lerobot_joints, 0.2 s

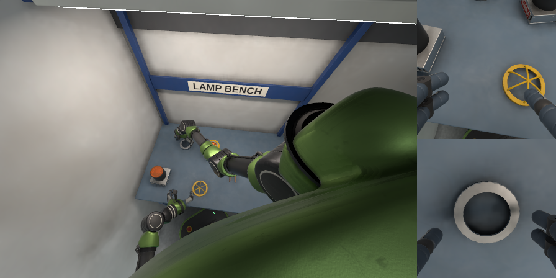R joints -5 23 57 27 -51 134, 643 -138 55, -3 -2 -100, -77 -64 4, 101, tips 0 -60 146, 12 59 147, -12 59 147. L joints -26 -36 119 53 -59 50, 299 20 132, 56 -35 -75, -52 -85 0, 86, tips 0 52 146, 12 -51 146, -12 -51 146. Torso joints 781. Base. Camera 92 -33 953, 46 -26 -85, -49 -87 0
{"right_j1.pos": -4.8, "right_j2.pos": 23.4, "right_j3.pos": 57.1, "right_j4.pos": 26.7, "right_j5.pos": -50.9, "right_j6.pos": 133.7, "right_grip.pos": 80, "right_thumb_x.pos": 0.0, "right_thumb_y.pos": -59.8, "right_thumb_z.pos": 145.5, "right_index_x.pos": 11.5, "right_index_y.pos": 58.7, "right_index_z.pos": 146.6, "right_middle_x.pos": -11.5, "right_middle_y.pos": 58.8, "right_middle_z.pos": 146.6, "left_j1.pos": -26.0, "left_j2.pos": -36.2, "left_j3.pos": 119.1, "left_j4.pos": 53.3, "left_j5.pos": -59.4, "left_j6.pos": 49.8, "left_grip.pos": 68, "left_thumb_x.pos": 0.0, "left_thumb_y.pos": 52.1, "left_thumb_z.pos": 145.6, "left_index_x.pos": 11.5, "left_index_y.pos": -50.6, "left_index_z.pos": 146.3, "left_middle_x.pos": -11.5, "left_middle_y.pos": -50.7, "left_middle_z.pos": 146.3, "t1.pos": 781.5, "forward.pos": 0.0, "left.pos": 0.0, "turn_left.pos": 0.0}

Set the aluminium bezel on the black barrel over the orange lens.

{"right_j1.pos": -4.9, "right_j2.pos": 23.7, "right_j3.pos": 56.6, "right_j4.pos": 26.7, "right_j5.pos": -50.8, "right_j6.pos": 133.7, "right_grip.pos": 81, "right_thumb_x.pos": 0.0, "right_thumb_y.pos": -60.0, "right_thumb_z.pos": 145.5, "right_index_x.pos": 11.5, "right_index_y.pos": 59.4, "right_index_z.pos": 146.4, "right_middle_x.pos": -11.5, "right_middle_y.pos": 59.4, "right_middle_z.pos": 146.4, "left_j1.pos": -25.8, "left_j2.pos": -36.1, "left_j3.pos": 119.1, "left_j4.pos": 53.3, "left_j5.pos": -59.5, "left_j6.pos": 49.8, "left_grip.pos": 68, "left_thumb_x.pos": 0.0, "left_thumb_y.pos": 51.8, "left_thumb_z.pos": 145.1, "left_index_x.pos": 11.5, "left_index_y.pos": -51.0, "left_index_z.pos": 146.3, "left_middle_x.pos": -11.5, "left_middle_y.pos": -51.0, "left_middle_z.pos": 146.2, "t1.pos": 781.5, "forward.pos": 0.0, "left.pos": 0.1, "turn_left.pos": 0.0}
